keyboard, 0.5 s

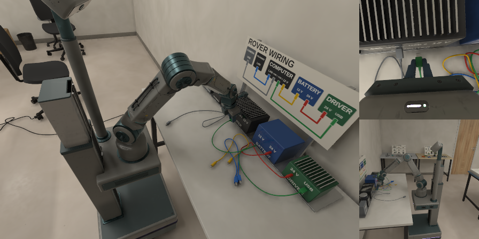R 329 681 773, 36 92 14, 37 -1 -93, 17. Base. Camera 1540, 3 67 74, 100 -4 0

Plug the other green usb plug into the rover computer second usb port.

> d17 r1 w5 i1 l1 x8
